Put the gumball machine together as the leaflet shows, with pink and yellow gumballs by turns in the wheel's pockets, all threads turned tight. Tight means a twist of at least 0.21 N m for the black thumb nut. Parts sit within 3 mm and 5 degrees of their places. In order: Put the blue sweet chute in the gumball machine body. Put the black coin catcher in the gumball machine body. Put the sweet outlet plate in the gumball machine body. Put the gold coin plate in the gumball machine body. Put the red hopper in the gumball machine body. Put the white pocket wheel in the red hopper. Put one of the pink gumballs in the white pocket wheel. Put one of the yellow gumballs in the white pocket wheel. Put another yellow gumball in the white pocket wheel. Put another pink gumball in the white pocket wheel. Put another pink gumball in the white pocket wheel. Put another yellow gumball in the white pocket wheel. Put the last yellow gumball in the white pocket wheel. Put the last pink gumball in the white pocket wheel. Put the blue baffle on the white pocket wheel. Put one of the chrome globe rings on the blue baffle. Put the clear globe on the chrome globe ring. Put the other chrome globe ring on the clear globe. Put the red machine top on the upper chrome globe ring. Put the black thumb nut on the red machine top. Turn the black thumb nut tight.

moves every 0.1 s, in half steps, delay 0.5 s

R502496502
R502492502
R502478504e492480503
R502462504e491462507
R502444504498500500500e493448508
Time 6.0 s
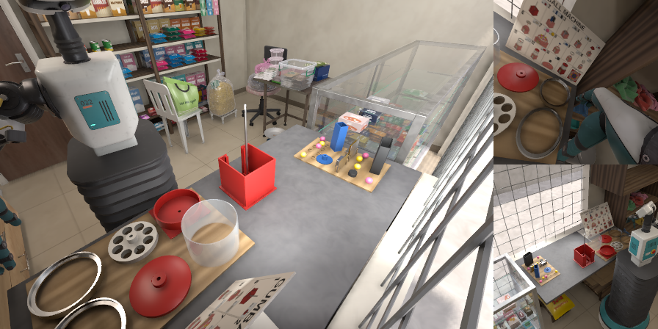C538 R381595312500600500553500415096t515488623i521606624m504606625r487607622l472604602e311601331

R502438504e500446504
R502442502e500450502
R504450500e496452504
R502456502e493456508
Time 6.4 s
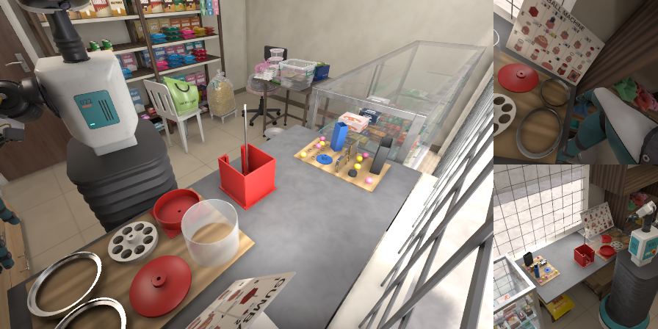C538 R381592312500600500553500415096t515488623i521606624m504606625r487607622l472604602e312598331

R502456502e493454508
R502456502e491454507
R504458502e489454507
R504466502e485458513
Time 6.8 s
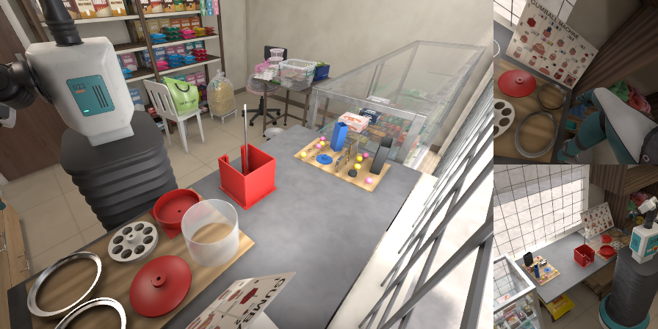C538 R381581312500600500553499415096t515488623i521606624m504606625r487607622l472604602e313590331

R502480502e485472513
hold
hold
hold
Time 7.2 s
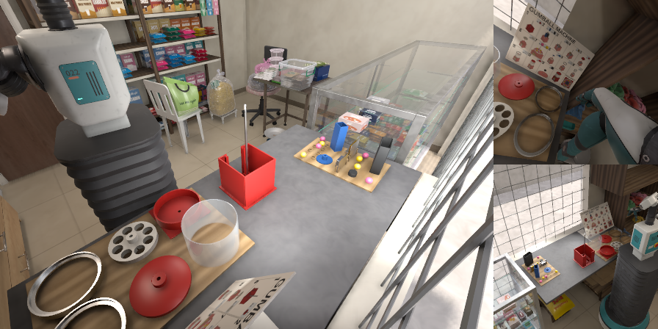C538 R381573312500600500553500415096t515488623i521606624m504606625r487607622l472604602e313582332

R504494502500500500500
hold
hold
R502496502i501500500r500495501
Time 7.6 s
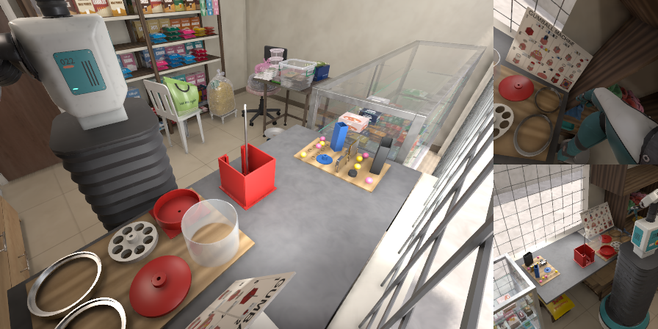C538 R381570312500600500553500415096t515488623i521606624m504606625r487607622l472604602e312577334

Rm501500500r500472499l501485506
Ri502500500m502500500r501440477l505454502
Rr502442452l507437477
Rr505468448l506454454
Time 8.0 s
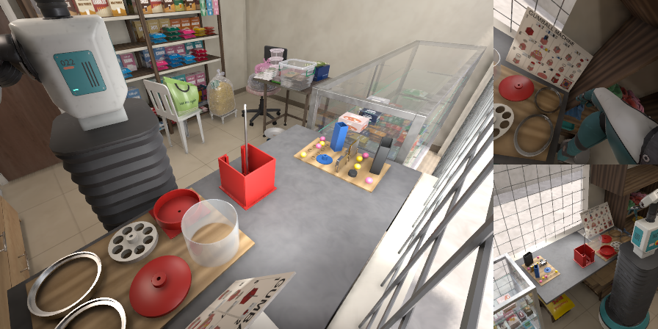C538 R381570312500600500553500415096t515488623i521606624m504606625r487607622l472604602e312577334

Rr502493469l504483460
Rl501499481
Rr500500498l500501494
Rr500500498l501500496
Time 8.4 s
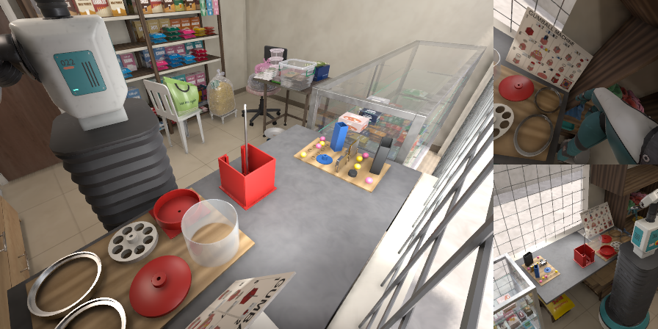C538 R381570312500600500553500415096t515488623i523605624m505606625r485557610l473570608e312577334

R504498502l500501497
R508502505500498498500
R511506507500494496500
R517512509502492494500
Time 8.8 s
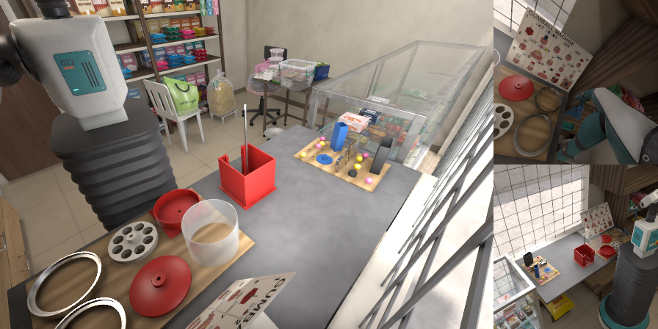C538 R381570312500600500553500415096t515488623i523606624m506606625r490540568l478538563e312577334

R521516512503490492500
R527520516503488488500
R531524520501486486500
R532528523503486484500
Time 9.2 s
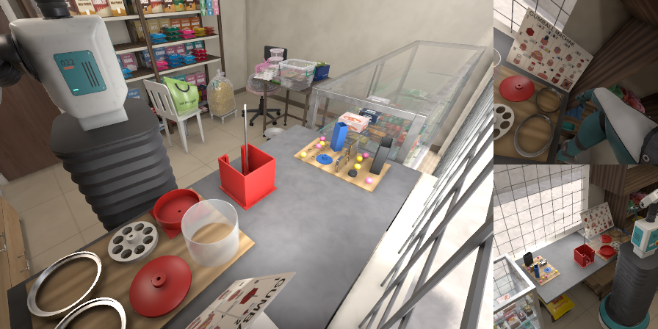C538 R382571312501600500554500416096t515488623i523606624m506606625r490540566l478539560e312578334

R534530527503484482500
R538530531506484478500
R539530537506484474500
R539528541508484473500
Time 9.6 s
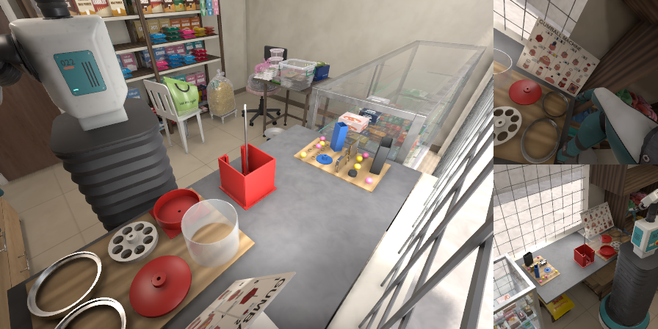C538 R386575314507600502560497420096t515488623i523606624m506606625r490540566l478539560e311580336

R537526545508486471500
R536524547510488469500
R532520549511490467500
R530514550513492463500
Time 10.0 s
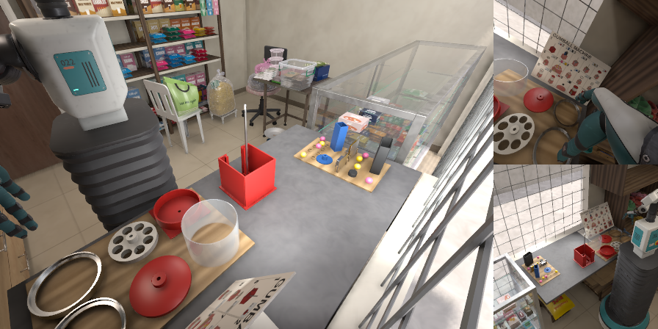C538 R393581320519598506567491427096t515488623i523606624m506606625r490540566l478539560e307584343

R524510548513496463500
R519506546515500461500
R513500543515502461500
R507496539515506461500
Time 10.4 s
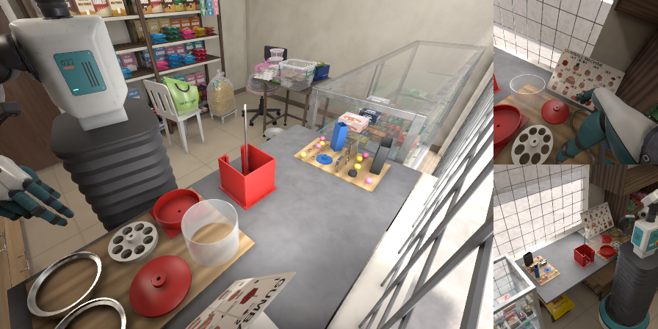C538 R400587329537592515571482432096t515488623i523606624m506606625r490540566l478539560e301589352

R502492532515510461500
R496490526515516463500
R489490517515518465500
R483490513515522467500
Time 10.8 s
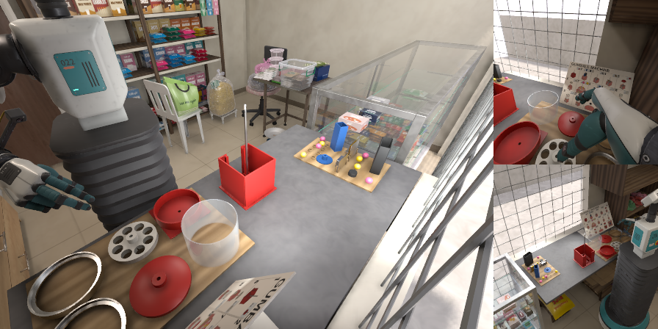C538 R405588338559578524567470432096t515488623i523606624m506606625r490540566l478539560e293591363

R476490504516524469500e463476557
R470490502514526471500e466472555
R466492495514528475500e468472550
R464494493512530479500
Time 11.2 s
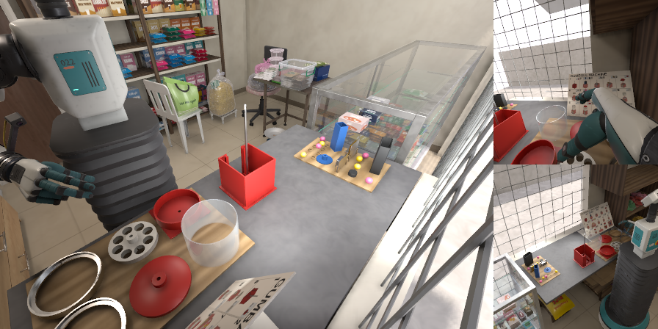C538 R405586344578557525552462424096t515488623i523606624m506606625r490540566l478539560e285589375

R461494491512530481500
R459498489509530485500
R459500489509528487500
R459502489509528489500
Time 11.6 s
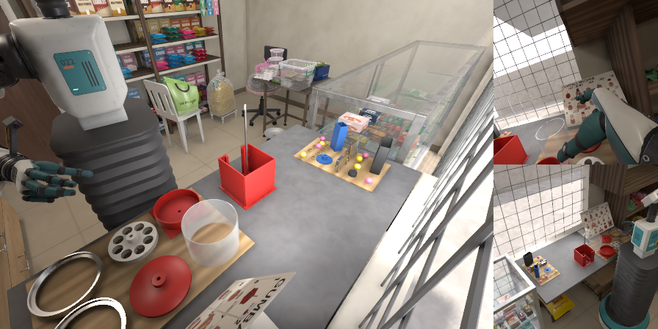C538 R400584345591538515531462413096t515488623i523606624m506606625r490540566l478539560e278585386

R461504491507524490500
R465504491504522494500
R470504494504520496500
R474502494504518496500
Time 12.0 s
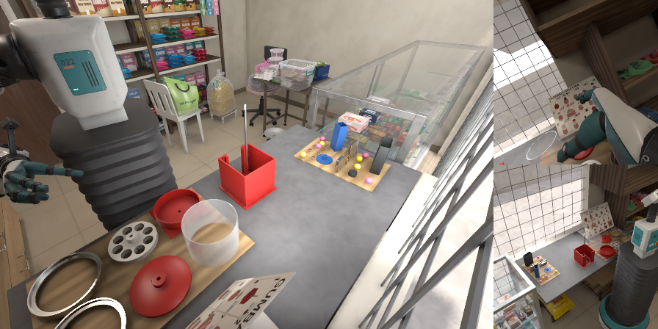C538 R391584342597526499508466406096t515488623i523606624m506606625r490540566l478539560e272580395

R480502496504514496500
R486502497502510498500
R494500498
R500500498
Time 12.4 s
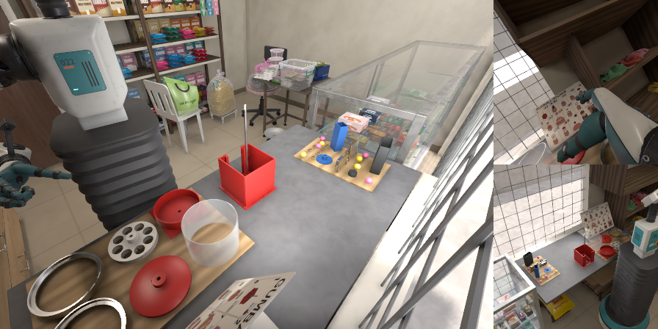C538 R383585340596521484490470405096t515488623i523606624m506606625r490540566l478539560e269574399

hold
hold
hold
hold
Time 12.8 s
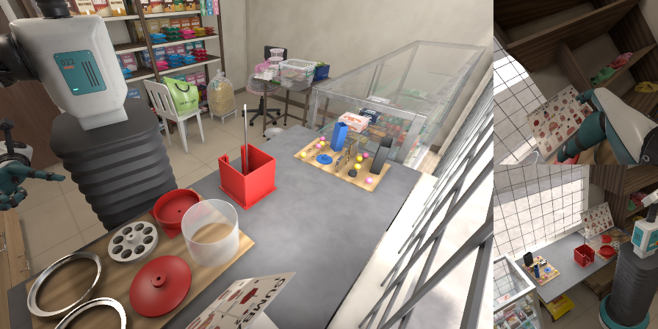C538 R378585339595519475481472406096t515488623i523606624m506606625r490540566l478539560e267571403

hold
R508496499
hold
hold
R506498500
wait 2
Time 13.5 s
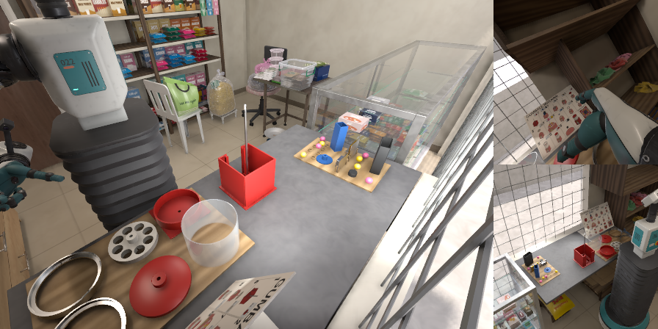C538 R378585339595519475481472406096t515488623i523606624m506606625r490540566l478539560e267571402

hold
B499504506
B497510517
B495518530
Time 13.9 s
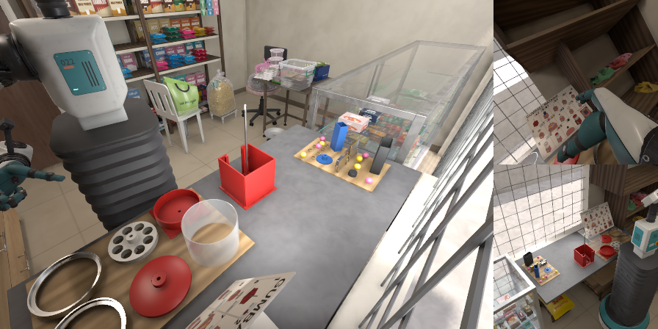C538 R378585339595519475481472406096t515488623i523606624m506606625r490540566l478539560e268572404

B492525541
B490532552
B488538561
B487542568
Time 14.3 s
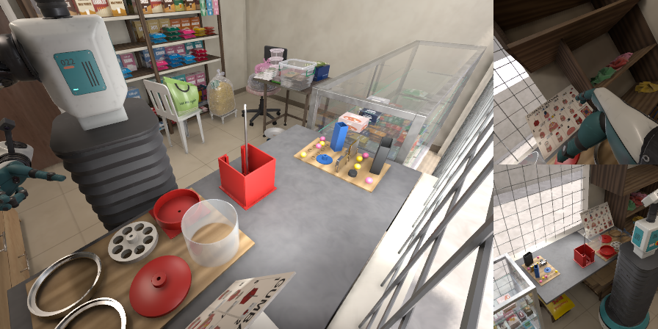C538 R380585339595519477482472406096t515488623i523606624m506606625r490540566l478539560e268572403

B485544574
B484547579
B484547579
B484548579
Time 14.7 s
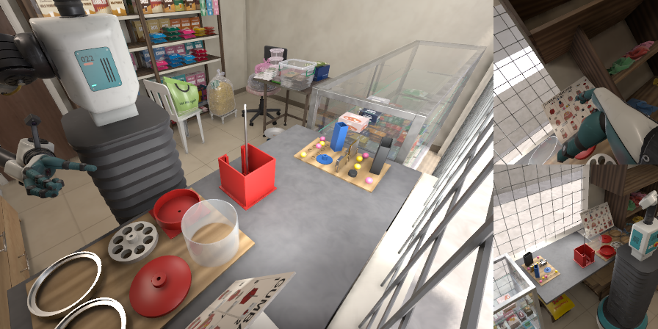C538 R398585350598519489495472404096t515488623i523606624m506606625r490540566l478539560e278573401

B484546576
B485544572
B487540566
B489534557
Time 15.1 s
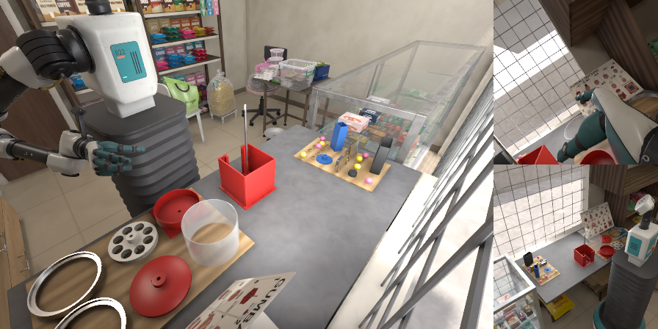C538 R426585372598519511516472405096t515488623i523606624m506606625r490540566l478539560e297572395

B491528546
B493522535
B496514524
B498506512
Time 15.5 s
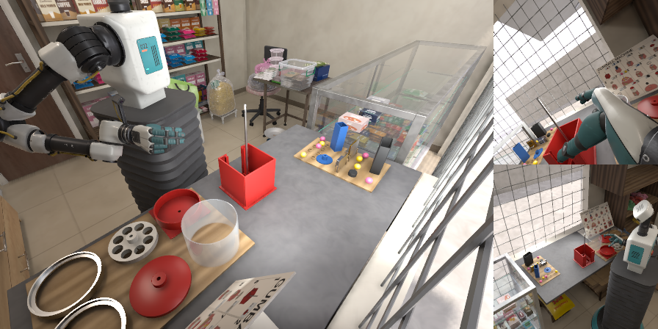C538 R448585401593519532536472411096t515488623i523606624m506606625r490540566l478539560e318572394

B502503508
B508504514
B515507526
B521511538
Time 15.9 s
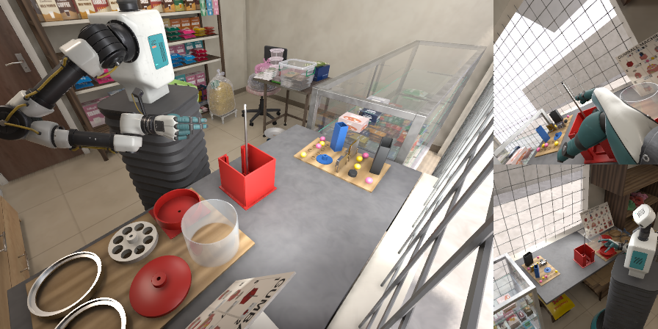C538 R458585419588519543547472416096t515488623i523606624m506606625r490540566l478539560e331572395

B527515550
B532518559
B536520568
B539522575
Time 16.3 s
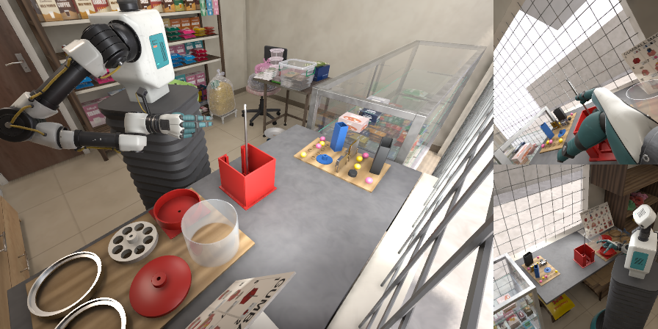C538 R463585423586519548551472419096t515488623i523606624m506606625r490540566l478539560e339573394

B540524579
B541525579
B541525579
B541524578
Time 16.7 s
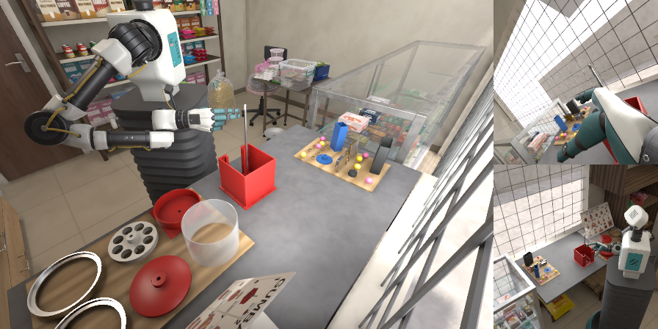C538 R487585438577519561564472429096t515488623i523606624m506606625r490540566l478539560e369573390

B537521572
B534519566
B531517558
B526514548
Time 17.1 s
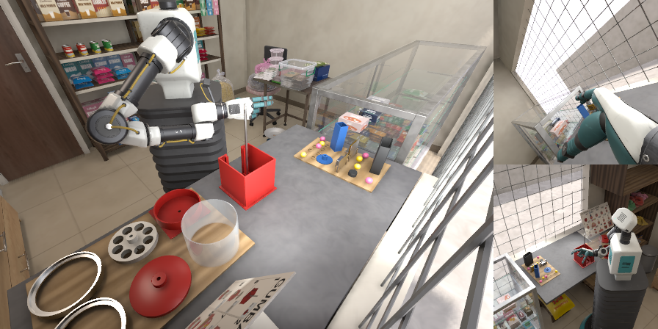C538 R511585462563519576577472443096t515488623i523606624m506606625r490540566l478539560e400573389

B520511538
B513508526
B506504512
hold
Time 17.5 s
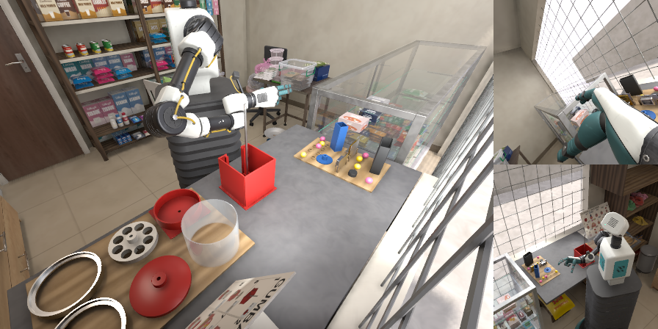C538 R531585490546519587587472460096t515488623i523606624m506606625r490540566l478539560e438572396

hold
hold
hold
hold
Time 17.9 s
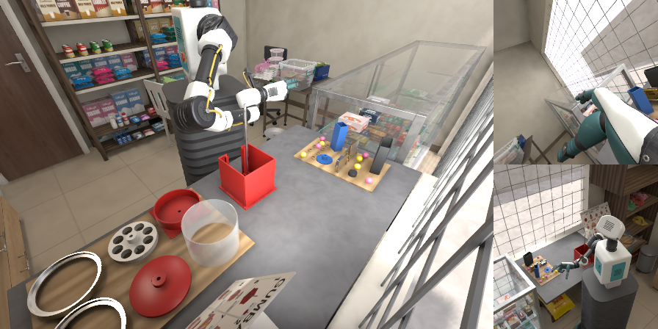C538 R538585505537520591591472469096t515488623i523606624m506606625r490540566l478539560e458572403

hold
hold
hold
R510500495508506507500t500502501i500497501m500498500
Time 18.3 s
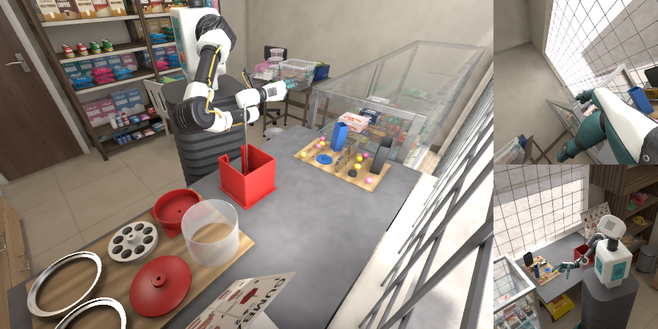C538 R537585504537519591591472469096t515488623i523606624m506606625r490540566l478539560e459572403

R523504486515512515500t500512501i500485501m500488500
R532506478522518522500t500511501
R534506475526520524500t500513501i501489500m500488500
R536508473528522524500t500512500i501491500m500488500
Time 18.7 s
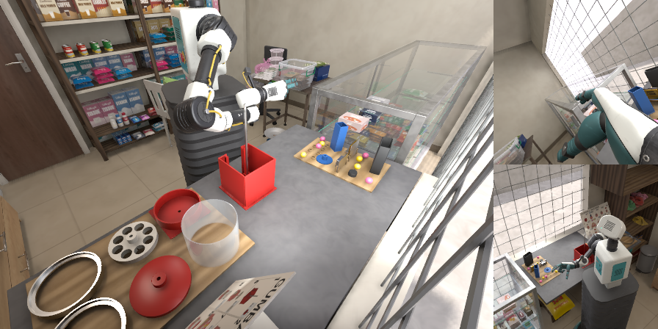C538 R538585505537519591591472469096t515488623i523606624m506606625r490540566l478539560e459572404

R538510471528522522500t500510500i500496500m500489500
R538510471530522522500t500504500i500496500m500495500
R536510471530520522500t500502500
R534510471530520522500t500512499i500493500m500495499r500500498l501500498
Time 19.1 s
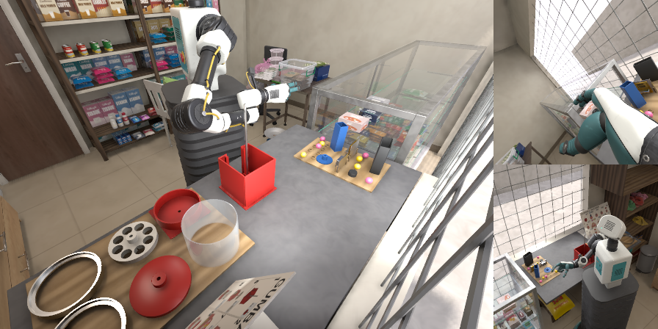C538 R542586501543513589590486459079t515499624i523591626m506595625r490540566l478539560e456574406

R534510471531520520500t500503500i500498500m500497500r499500500l501500500
R534508473532520521500t501512499i499493499m500493499r500500498l501500498
R534508473532520521500t500495500i500502499m501502500r500500501l500500501
R532510472532520521500i500503500
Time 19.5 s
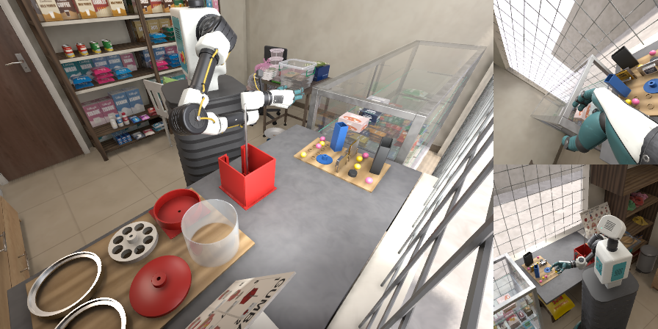C538 R550588494554503584584509446061t515509625i524585626m506585625r490540566l478539560e452580411

R532510472531520520500
R532510474531520520500
R532510476532520521500
R532510478532520521500
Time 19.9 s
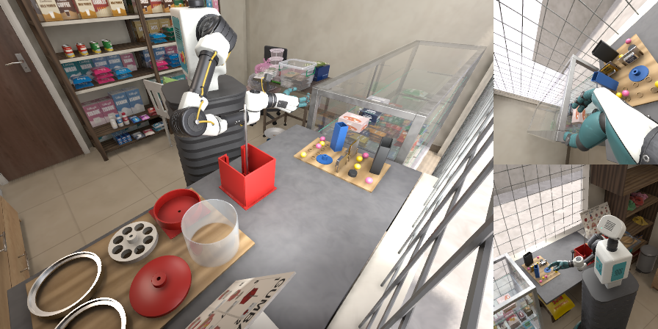C538 R557590487564494576573533441046t516518624i523579625m506579625r490540565l479539558e450584415

R532510480531520520500
R531510482531522520500
R529510484531522520500
R529508486531524520500
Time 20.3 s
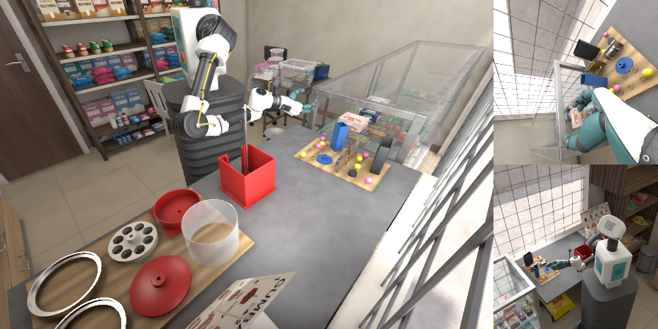C538 R563592481575488565559556442057t515511624i524583625m507583625r490540566l479539560e450589420

R529508488529524520500
R529508492529524520500
R527508494528524522500
R524506498528524522500
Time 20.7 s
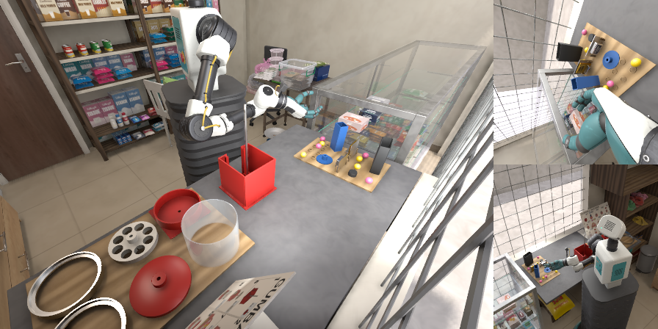C538 R570594476585486551543575449057t515511624i524583625m507583625r490540566l479539560e452594425

R524506500528524522500
R522508502528524522500
R522508504526524522500
R522508504526524522500
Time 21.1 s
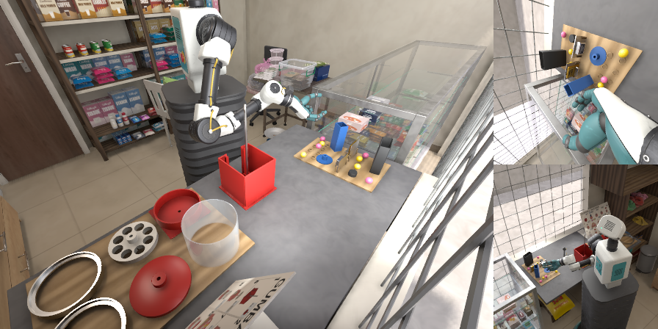C538 R576596472593490534524589460057t515511624i524583625m507583625r490540566l479539560e458600431

R522506506526526522500
R522506504524526522500
R520506506524526524500
R520504504524526524500
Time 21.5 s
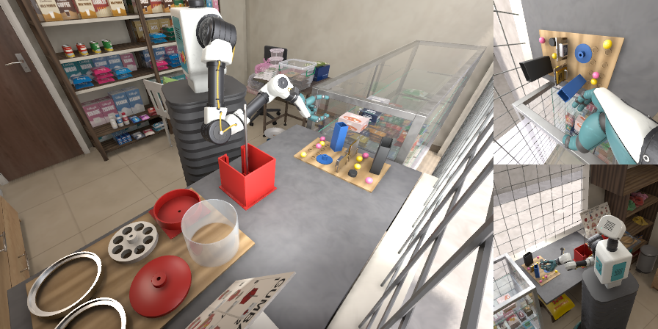C538 R580599471599499517505597476057t515511624i524583625m507583625r490540566l479539560e467606439

R520504504524528524500
R520502504524528522500
R522502506524526522500
R522500504522526522500
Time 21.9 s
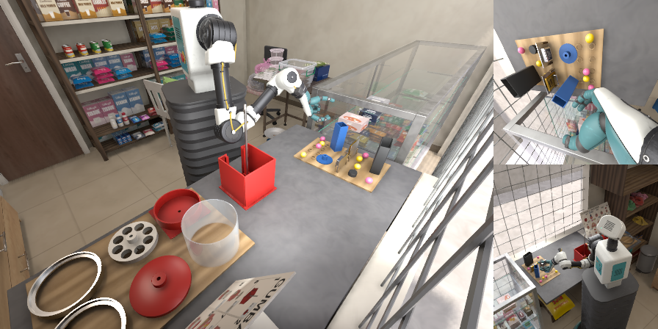C538 R584601470599512501488599494057t515511624i524583625m507583625r490540566l479539560e478609446

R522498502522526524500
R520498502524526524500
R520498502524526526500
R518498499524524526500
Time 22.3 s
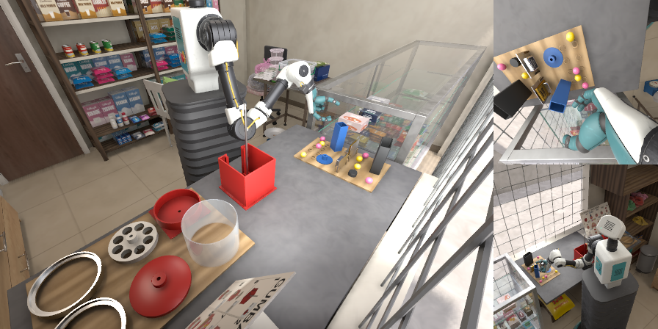C538 R588603470595529486473595515057t515511624i524583625m507583625r490540566l479539560e491609449

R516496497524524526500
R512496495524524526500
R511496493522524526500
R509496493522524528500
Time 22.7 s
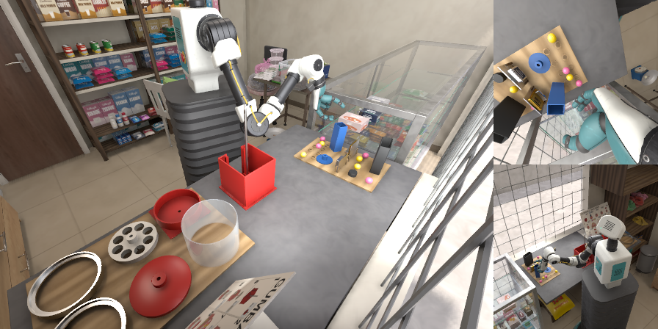C538 R592604470585547476463586536057t515511624i524583625m507583625r490540566l479539560e504604448

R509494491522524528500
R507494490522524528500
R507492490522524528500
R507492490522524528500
